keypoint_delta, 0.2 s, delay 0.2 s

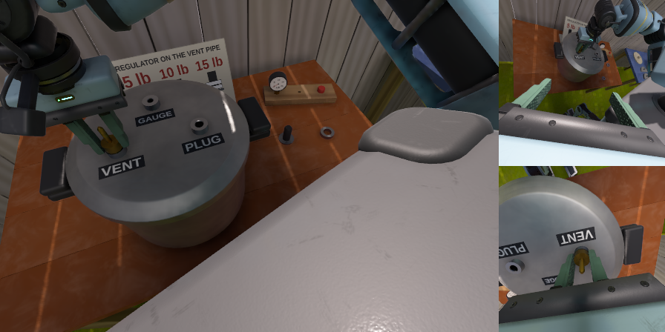R -218 290 231, 0 100 0, -93 0 -38, 26. L -279 61 -93, 23 65 73, 95 -31 -3, 110. Base. Head -36 57. Camera 539, 0 84 54, 100 0 0

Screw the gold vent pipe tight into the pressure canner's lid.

R500500501473500471523500525 L500500500 B500500500 E501500
